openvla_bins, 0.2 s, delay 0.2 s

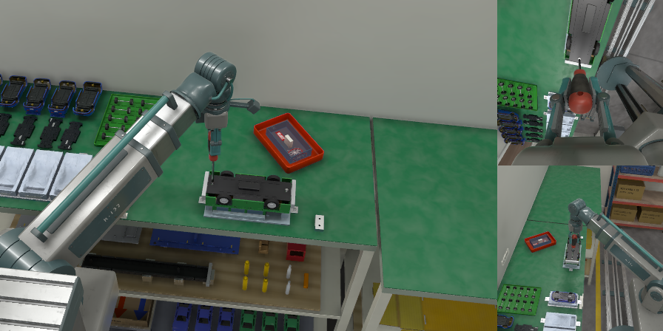R -85 -53 1527, -5 66 75, 18 74 -65, 28. Base. Camera 1337, 5 -67 -74

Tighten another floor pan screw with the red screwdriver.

127 128 128 124 184 193 61 128 128 128
